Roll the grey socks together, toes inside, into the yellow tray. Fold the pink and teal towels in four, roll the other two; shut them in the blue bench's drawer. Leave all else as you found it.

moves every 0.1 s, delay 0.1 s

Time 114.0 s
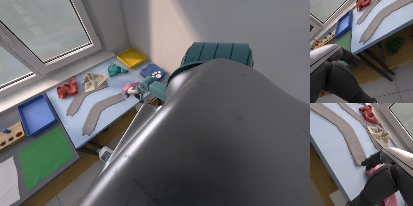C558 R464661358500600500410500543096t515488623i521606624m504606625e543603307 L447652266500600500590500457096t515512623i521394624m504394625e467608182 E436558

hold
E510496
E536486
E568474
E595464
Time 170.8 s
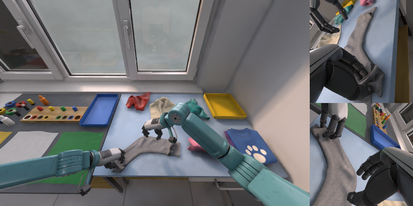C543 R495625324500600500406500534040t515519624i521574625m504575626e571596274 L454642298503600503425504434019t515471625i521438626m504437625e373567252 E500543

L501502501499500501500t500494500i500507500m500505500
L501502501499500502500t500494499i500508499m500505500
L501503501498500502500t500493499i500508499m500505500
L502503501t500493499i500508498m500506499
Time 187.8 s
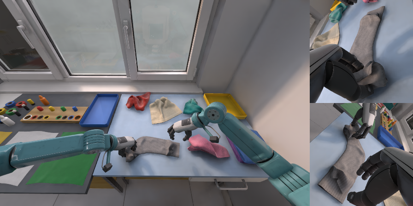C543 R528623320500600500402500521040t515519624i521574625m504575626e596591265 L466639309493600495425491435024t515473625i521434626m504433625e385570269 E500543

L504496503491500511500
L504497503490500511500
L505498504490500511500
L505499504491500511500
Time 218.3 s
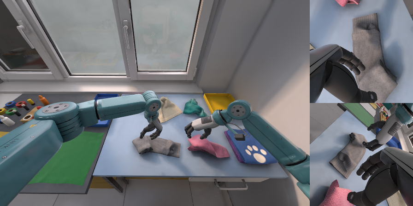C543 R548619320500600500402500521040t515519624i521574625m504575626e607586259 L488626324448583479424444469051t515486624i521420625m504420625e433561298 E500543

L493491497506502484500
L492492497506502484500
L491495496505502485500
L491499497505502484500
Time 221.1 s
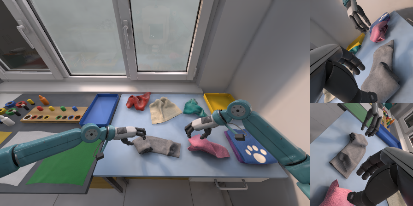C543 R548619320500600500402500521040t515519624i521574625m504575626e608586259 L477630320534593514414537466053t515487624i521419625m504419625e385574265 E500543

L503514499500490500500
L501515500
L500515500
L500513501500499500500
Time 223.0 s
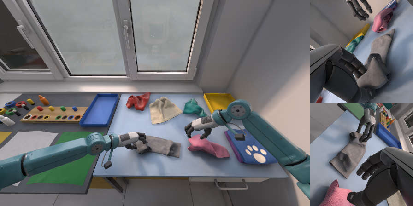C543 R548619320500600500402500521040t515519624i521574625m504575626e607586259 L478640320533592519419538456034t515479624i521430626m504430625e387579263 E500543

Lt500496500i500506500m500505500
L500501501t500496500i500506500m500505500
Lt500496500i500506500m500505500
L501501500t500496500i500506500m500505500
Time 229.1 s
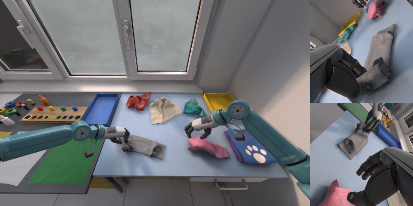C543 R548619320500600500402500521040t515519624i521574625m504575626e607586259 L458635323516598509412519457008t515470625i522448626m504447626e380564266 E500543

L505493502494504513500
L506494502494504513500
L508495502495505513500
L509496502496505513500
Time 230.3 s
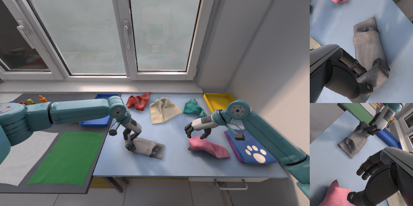C543 R548619321500600500402500521040t515519624i521574625m504575626e607586259 L466630324459591491412458478007t515470625i522448626m504447625e403556291 E500543

L511504500498505513500
L511506500498505513500
L512507499498505514500
L512507499499505514500
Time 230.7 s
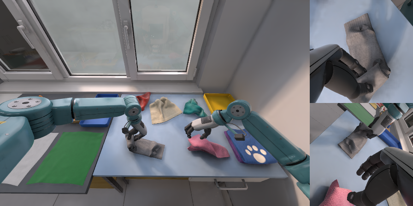C543 R548619320500600500402500521040t515519624i521574625m504575626e607586259 L470632324441580491421441487007t515470625i522448626m504448625e417555296 E500543

L512507499499505513500
L511508499498505513500
L511508499498505513500
L511507499499505513500
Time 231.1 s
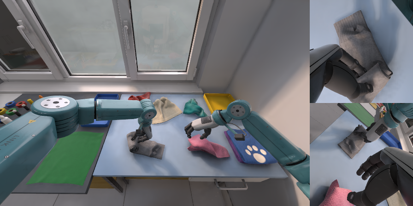C543 R548619320500600500402500521040t515519624i521574625m504575626e607586259 L474634324426567494433426494007t515470625i522448626m504448625e432557299 E500543

L509506499499504511500
L506504499499502508500
L503502500500501504500
hold
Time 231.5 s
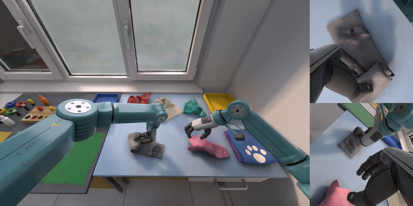C543 R548619320500600500402500521040t515519624i521574625m504575626e607586259 L477636324417556497444417498007t515470625i522448626m504448625e445559298 E500543

hold
hold
L501500499500502500500
L501501499500504500500
L501502498500506500500
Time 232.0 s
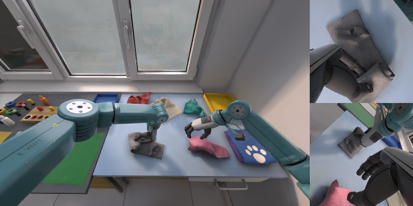C543 R548619320500600500402500521040t515519624i521574625m504575626e607586259 L477636324417556498444417498007t515470625i522448626m504448625e446560298 E500543

L501502498500508500500
L502502497500509500500
L502502497500508500500e500497502
L501502498500507500500
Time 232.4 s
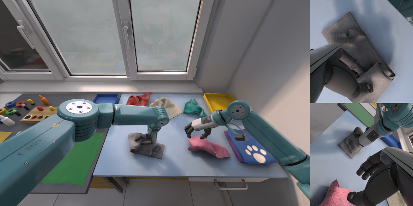C543 R548619320500600500402500521040t515519624i521574625m504575626e607586259 L478637323417556507444417504007t515470625i522448626m504448625e446560298 E500543

L501501499500505500500
L500501499
L500501499499501500500
hold
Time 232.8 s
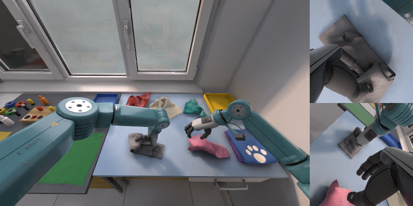C543 R548619320500600500402500521040t515519624i521574625m504575626e608585259 L478637323418556513445417508007t515470625i522448626m504448625e445558298 E500543

L500500500500500500500
hold
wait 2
L501498500
L502496500t500489497i499503498m501500499
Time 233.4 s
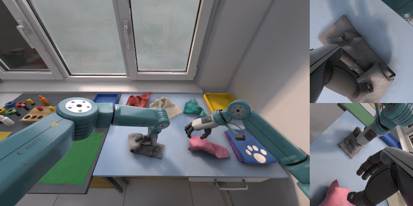C543 R548619320500600500402500521040t515519624i521574625m504575626e608585259 L478637322418556513445417509007t515470625i522448626m504448625e445558298 E500543

L503496499t500498499i499492500m500491500
L503496499t500503499i499486500m500488500
L503496500t500505500i499485500m500487500
L503496500t500505500i499489499
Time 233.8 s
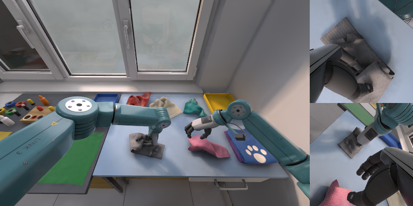C543 R548619320500600500402500521040t515519624i521574625m504575626e608585259 L479635322418556513445417509018t515471624i521438626m504438625e446558298 E500543

L503496500i500496499m500496500
L503495500t500501500i500501500
L503496500m500501500
L503497499
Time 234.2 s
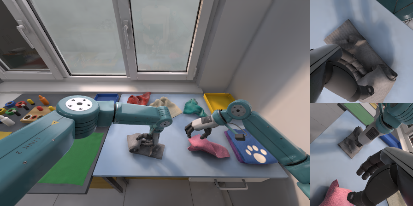C543 R548619320500600500402500521040t515519624i521574625m504575626e608585259 L480634322418556513445417509028t515474625i521432625m504432625e446557299 E500543

L502498499t500499500
hold
hold
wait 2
L502493500499500497500t500503500i500497500m500497500
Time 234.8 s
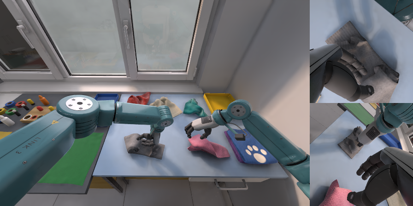C543 R548619320500600500402500521040t515519624i521574625m504575626e608585259 L481633322418556513445417509026t515474625i521433626m504433625e447556299 E500543

L504486500499500493500t500509500i500491500m500491500
L503483500498500488500t500514500i500486500m500486500
L501483500498500485500t500513500i500487500m500487500
L497486501497500484500
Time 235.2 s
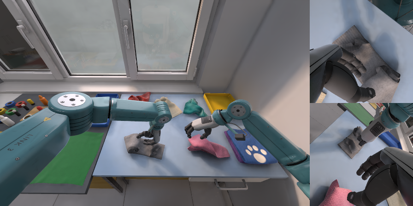C543 R548619320500600500402500521040t515519624i521574625m504575626e607585259 L482629322424564512437423510042t515481625i521424626m504424626e442554300 E500543

L494489501497500484500
L493491501497500483500e464496496
L493492501497500483500
L493492501497500484500
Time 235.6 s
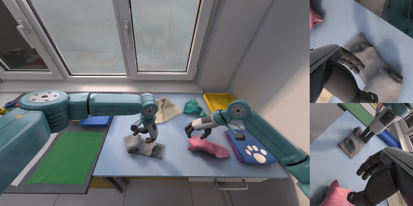C543 R548619320500600500402500521040t515519624i521574625m504575626e608585259 L481624322442581510420441513058t515489625i521417626m504417625e427552299 E500543

L493493501497500484500
L492494501497499483500
L491496501498499483500
L490500502498499484500
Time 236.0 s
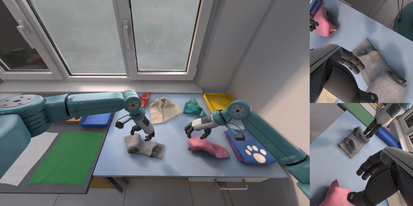C543 R548619320500600500402500521040t515519624i521574625m504575626e607586259 L479622322463593506408462514058t515489625i521417626m504416625e413554295 E500543

L490503503497500484500
L489504502497500483500
L489504502498499483500
L489505502498499484500
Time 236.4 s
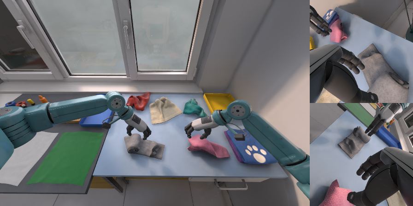C543 R548619320500600500402500521040t515519624i521574625m504575626e607586259 L476622323487599502402486515058t515489625i521417626m504416625e402559289 E500543

L490505502498499484500
L490505503498499483500
L489505503497499483500
L489505502497499484500e492514487
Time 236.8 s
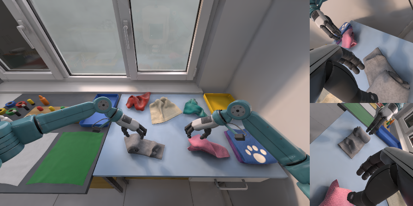C543 R548619320500600500402500521040t515519624i521574625m504575626e607586259 L473624324511599500401511513058t515489625i521417626m504416625e395566281 E500543

L490505502498499484500e494513488
L492505502499500487500
L494504501499500491500
L497502500499500495500
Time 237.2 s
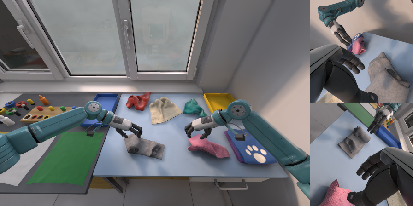C543 R548619320500600500402500521040t515519624i521574625m504575626e608586259 L469626325533594497406533512058t515489625i521416626m504416625e393571276 E500543

hold
hold
hold
L499501499500497500500t500501500i500499500m500499500
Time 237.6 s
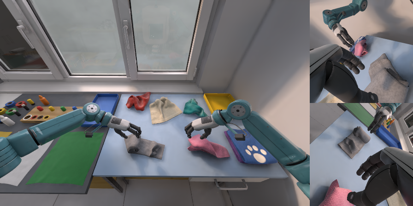C543 R548619320500600500402500521040t515519624i521574625m504575626e607585259 L469626325537593496408537511058t515489625i521416626m504416625e393573275 E500543

L498503499500493500500
L497505498500488500500
L497506497500486500500
L495507496500485500500
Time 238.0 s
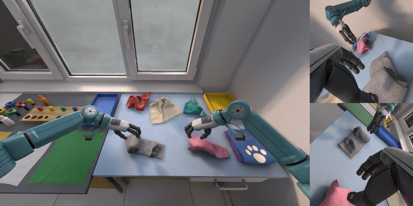C543 R548619320500600500402500521040t515519624i521574625m504575626e607586259 L468627324537593499407537502060t515490625i521416626m504416625e390573272 E500543

L495508497500485500500
L496510497500486500500
L498512498500489500500
L499515499500494500500
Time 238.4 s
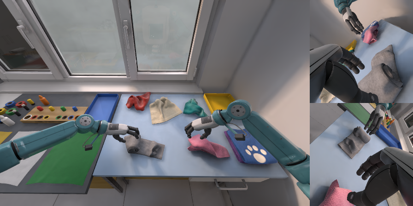C543 R548619320500600500402500521040t515519624i521574625m504575626e607586259 L466631323536593507409537482060t515490625i521416626m504416625e384573266 E500543

L499517499
L500514500
L500510500
L500506500501500500500e501500501
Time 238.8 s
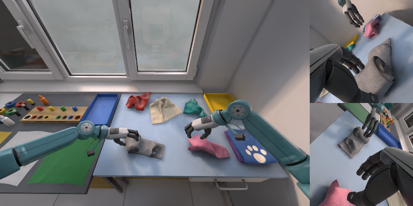C543 R548619320500600500402500521040t515519624i521574625m504575626e608586259 L466637323536593509410537477060t515490625i521416626m504416625e385576264 E500543

hold
hold
hold
hold
Lt500496500i500504500m500505500
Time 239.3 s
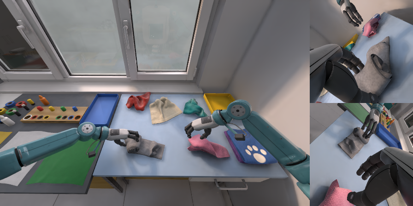C543 R548619320500600500402500521040t515519624i521574625m504575626e607586259 L466639323536593510410537478060t515490625i521416626m504416625e386576264 E500543

L500501500
L500501500500500499500t500496500m500505500
L500501500t500496500i500505500m500505500
L500501501t500496500i500505500m500505500
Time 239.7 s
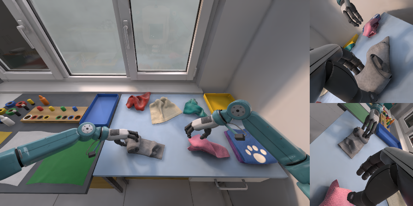C543 R548619320500600500402500521040t515519624i521574625m504575626e607586259 L466639323536593510410538478052t515487625i521419626m504421625e386577264 E500543

L501502501t500496500i500505500m500505500
Lt500496500i500506500m500505500
L500501500500500499500t500496500i500506500m500505500
L500502500t500496500i500507500m500506500
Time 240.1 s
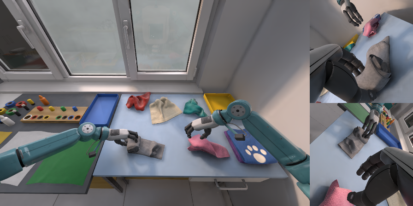C543 R548619320500600500402500521040t515519624i521574625m504575626e607586259 L466639323537593510410538478041t515482625i521426626m504427626e386577264 E500543

Lt500495500i500507500m500506500
Lt500495500i500507500m500506500
L501502499t500495500i500507500m500506500
L500502500500500499500t500494500i500507500m500506500
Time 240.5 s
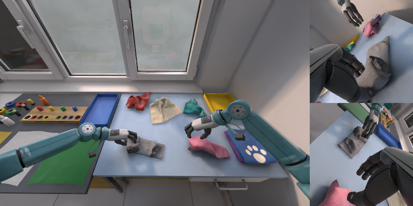C543 R548619320500600500402500521040t515519624i521574625m504575626e607586259 L466640323537592510410539478029t515477625i521434626m504434626e386578264 E500543

L500502500t500494499i500508499m500506499
Lt500494499i500509499m500507499
L500502500t500494499i500508499m500506499
L500502500t500495500i500508499m500506500
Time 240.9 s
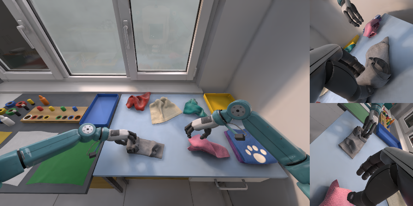C543 R548619320500600500402500521040t515519624i521574625m504575626e607586259 L466640323538592510411540478018t515473624i521440626m504440626e387578264 E500543

Lt500495500i500503499m500506500
L499503500501499499500t500499500m500507499
Lt500496499i500506498m500503498
L499504500500500500500t501492498i500509498m501504498
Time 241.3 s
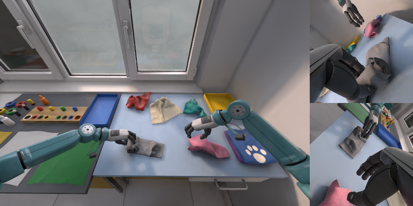C543 R548619320500600500402500521040t515519624i521574625m504575626e607586259 L466640323539591511412541478016t515472625i521441626m503443627e387579263 E500543

Lt501487497i499511497m501505497
Lt501486496i499511496m501506497
hold
Lt501488497
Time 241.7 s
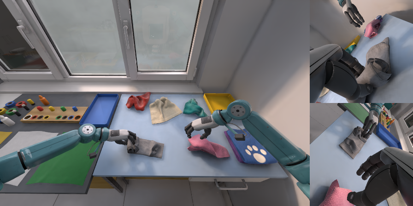C543 R548619320500600500402500521040t515519624i521574625m504575626e607586259 L466640324540591511412541478012t515470624i522443626m504443626e387579263 E500543

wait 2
L495500500499501502500
L489498501499502503500
L483496503499503504500
L479494505499503504500i499510497
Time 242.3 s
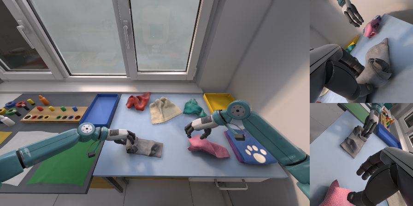C543 R548619320500600500402500521040t515519624i521574625m504575626e607586259 L465640323538592510410539479011t515470624i522444626m505443626e386578263 E500543

L476495506499503505500
L476497505499503505500
L481498504499502504500
L486499503
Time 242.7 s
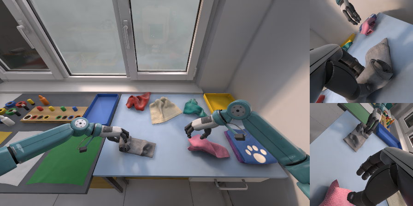C543 R548619320500600500402500521040t515519624i521574625m504575626e607586259 L455638325532594507407533482010t515470624i521445626m505444625e384574264 E500543

L492500502500501501500
hold
hold
hold
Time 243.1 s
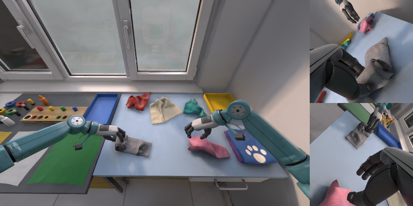C543 R548619320500600500402500521040t515519624i521574625m504575626e607586259 L451638326530595506406531483010t515470624i521445626m505444625e383574264 E500543

hold
L501498500500501503500
L503496500499502506500
L504493500499503510500
L505492500499505512500e502483515
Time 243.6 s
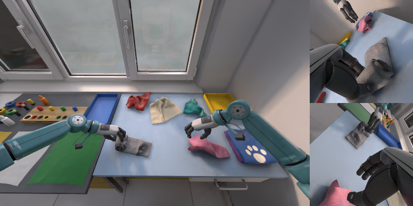C543 R548619320500600500402500521040t515519624i521574625m504575626e607586259 L451637326526596505405527485010t515470624i521445626m505444625e383572265 E500543

L505491500498505513500
L505491500498505513500
L506491500499505514500m500504499
L507492499499506514500i499509497
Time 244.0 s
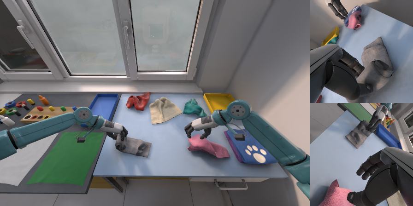C543 R548619320500600500402500521040t515519624i521574625m504575626e607586259 L453634326509600502401509491010t516470624i521445626m505445625e385566271 E500543

L508494499499505513500
L510496499500505513500t500487497
L510497498501505514500
L511497498501505514500i499509497m500504499
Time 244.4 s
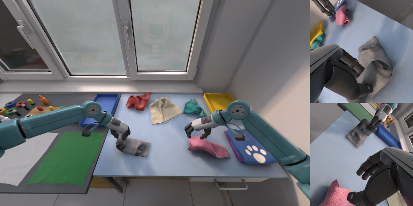C543 R548619320500600500402500521040t515519624i521574625m504575626e607586259 L455631326489599501401489498010t516470625i521446626m504445625e389562278 E500543

L511497499500505513500
L511497499500506513500t500486496
L510497498500506514500i500510497m500504498
L510497498501505514500
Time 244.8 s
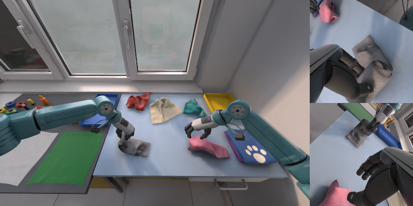C543 R548619320500600500402500521040t515519624i521574625m504575626e607586259 L459630325470595503405470506009t516470625i521446626m504446626e397559285 E500543

L511499498501505513500m500504498e523491516
L512501498502505513500m500504498
L512503497502505514500t500485496
L513506496503505513500
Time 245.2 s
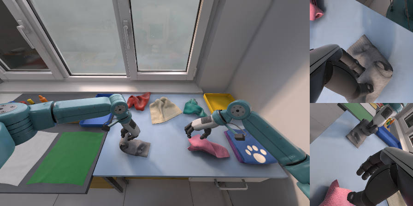C543 R548619320500600500402500521040t515519624i521574625m504575626e607586259 L463629324452587508413451512009t516470625i522447626m504446625e406556292 E500543

L513508496503505513500
L513508496503505513500
L514508496503505513500
L513508496503505513500m500504499
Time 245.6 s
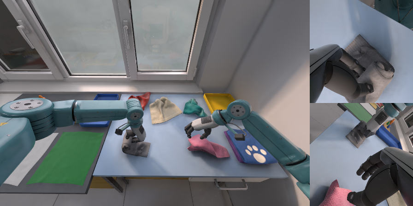C543 R548619320500600500402500521040t515519624i521574625m504575626e607586259 L468631323437576515426435516009t516471625i522447626m504447625e419556296 E500543

L513508496503504513500
L512508496503504513500
L510507496502504511500
L507505497502503508500m501504498
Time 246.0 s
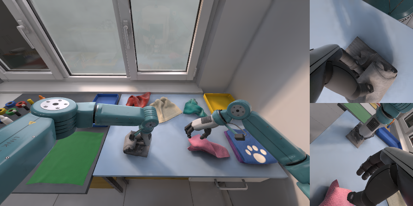C543 R548619320500600500402500521040t515519624i521574625m504575626e607586259 L472634322426564522438423517008t516471625i522447626m504447625e433558298 E500543

L504503499
hold
hold
hold
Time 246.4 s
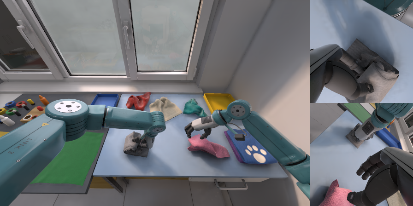C543 R548619320500600500402500521040t515519624i521574625m504575626e607586259 L474636321421556526447417517008t516471625i522448626m504447625e438560298 E500543

hold
L502501500
L503502499
L502502499
hold
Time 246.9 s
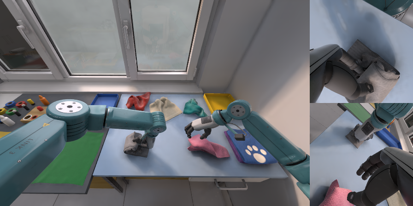C543 R548619320500600500402500521040t515519624i521574625m504575626e607586259 L475636321421556526447417517008t516471625i522448626m504447625e439560298 E500543

hold
L501498500
L502497499t500489497i499503498m500500499
L503496499t500497499i499490501m500492500
L503496499t500502499i499491499m500488500
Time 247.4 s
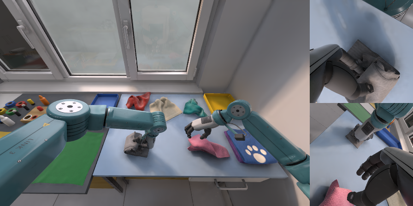C543 R548619320500600500402500521040t515519624i521574625m504575626e607586259 L475636321421556526447417517009t516471625i522447626m504447625e439560298 E500543

L503495499t499504499i499487499m500488500
L502496499t499505500i499490498m500491500
L502496500m500496500
L503496500t500501500i500499500m500499500
